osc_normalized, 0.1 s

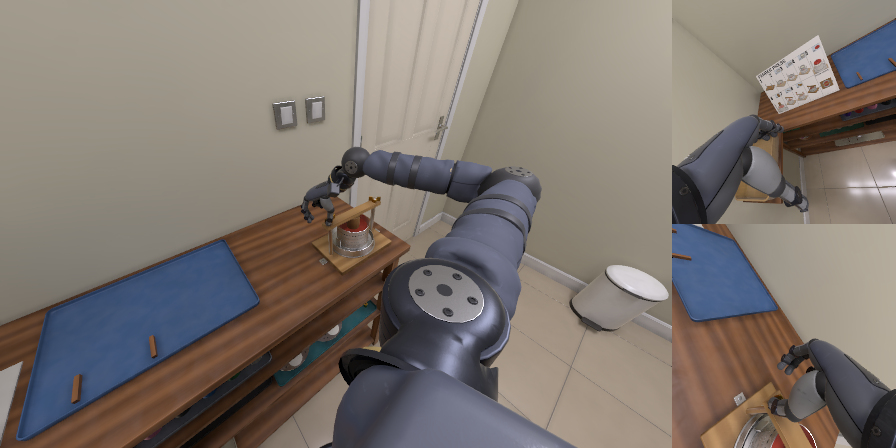R 422 -508 1023, 0 0 -100, 99 16 0, 43, tips 14 16 125, 24 74 126, 7 74 125, -10 40 66, -22 39 60. L 309 461 1235, 0 0 -100, -100 0 0, 96, tips 15 12 123, 21 -106 124, 4 -106 125, -13 -107 122, -28 -104 102. Base. Head -59 39. Camera 94 -73 1440, 41 -67 -63, -85 -52 0

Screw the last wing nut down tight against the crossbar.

[0.029, -0.033, -0.001, 0.000, 0.000, 0.000, 0.19, 0.000, 0.008, 0.001, 0.000, 0.000, 0.000, 0.000, 0.000, 0.000, 0.000, 0.000, 0.000, 0.000, 0.000, 0.000, 0.000, 0.000, 0.000, 0.000, 0.000, 0.000, -1.00, 0.000, 0.000, 0.000, 0.000, 0.000, 0.000, 0.000, 0.000, 0.000, 0.000, 0.000, 0.000, 0.000, 0.000, 0.000, 0.000, 0.000, 0.000, 0.000, 0.000]
